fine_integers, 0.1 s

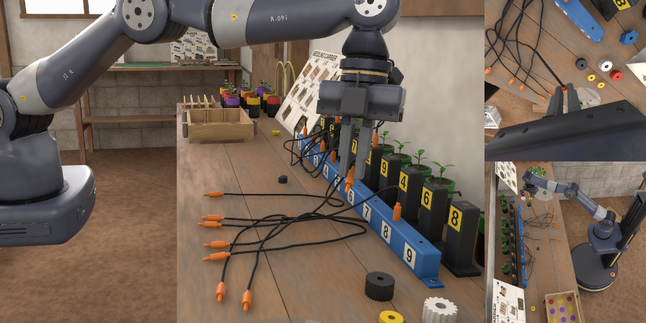R 622 -332 170, -11 -15 -98, 82 -57 -1, 11. Base. Camera 391 -924 373, 12 95 -30, 99 -12 0
62201,-33191,17022,27018,14237,-2562,1063,0,0,0

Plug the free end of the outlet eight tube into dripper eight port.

62994,-32466,18925,28402,12828,-1136,0,2,-7,1
